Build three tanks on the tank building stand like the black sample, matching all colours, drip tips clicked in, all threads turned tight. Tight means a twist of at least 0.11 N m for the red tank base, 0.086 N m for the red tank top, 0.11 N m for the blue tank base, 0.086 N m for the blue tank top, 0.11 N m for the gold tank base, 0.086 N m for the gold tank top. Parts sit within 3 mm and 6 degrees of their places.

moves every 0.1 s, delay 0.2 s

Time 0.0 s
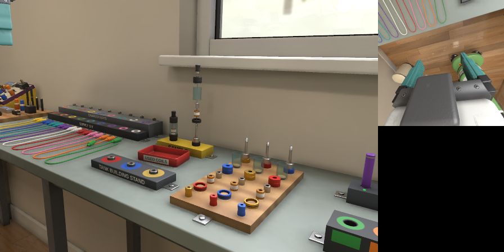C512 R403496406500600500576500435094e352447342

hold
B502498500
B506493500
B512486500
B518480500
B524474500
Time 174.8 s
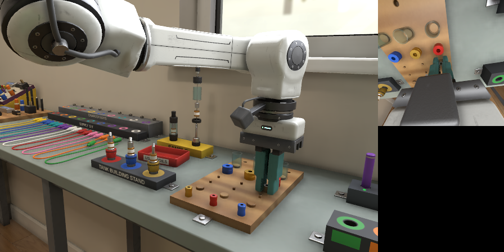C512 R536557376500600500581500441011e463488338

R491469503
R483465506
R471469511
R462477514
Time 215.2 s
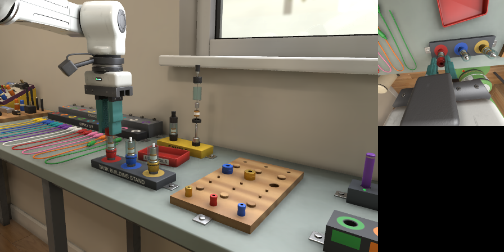C512 R457542412500600500574500432021e437473332

R500500500500554500500
R500500500500554500500e496491504
R500500500500554500500
R500500500499554500500
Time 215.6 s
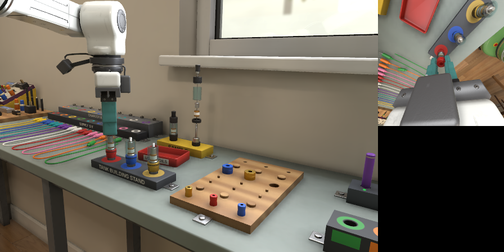C512 R457542412500600500505500400021e435470333

R500500500499554500500
R500500500500554500510e497491504
R500500500500554500508
R500500500500550500500
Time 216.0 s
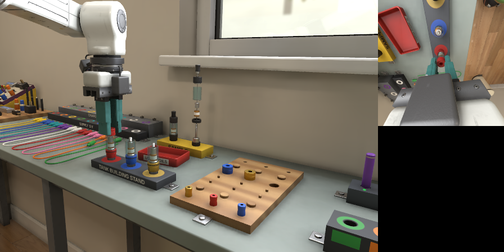C512 R457542412500600500433500426021e434466334

R500500500500532500500
hold
R500500500500502500500
hold
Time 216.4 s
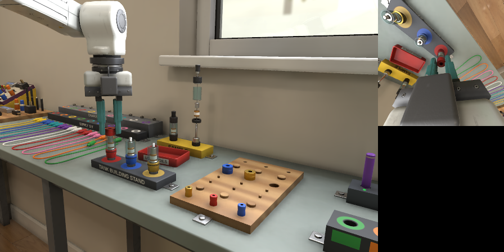C512 R457542412500600500404500474029e433465335

hold
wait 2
R500499500500477500500
R500499500500453500500e502504499
R500500499500443500500
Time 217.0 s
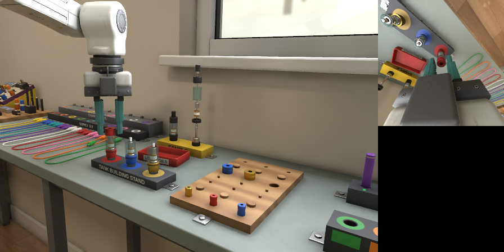C512 R457542412500600500404500471029e433465335

R499500500500443501500
R500500500500442500500
R500499500500442500500e502506498
R500500500500442501500
